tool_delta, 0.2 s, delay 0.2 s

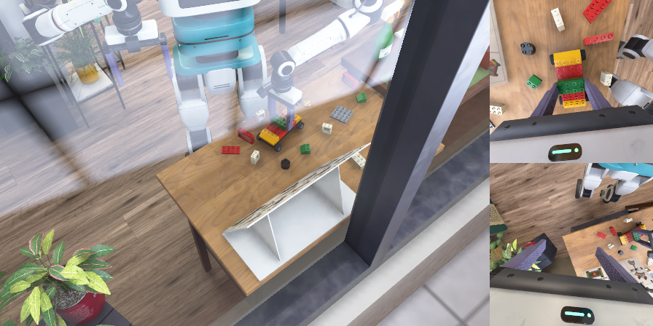R -322 843 930, 0 100 0, 98 0 17, 128. L 68 1150 1019, 0 100 -1, -75 0 66, 63. Base. Camera 1215, -4 81 59, 100 5 0

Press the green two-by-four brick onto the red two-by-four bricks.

R498501500500500500500 L495500502500499500490 B500500500
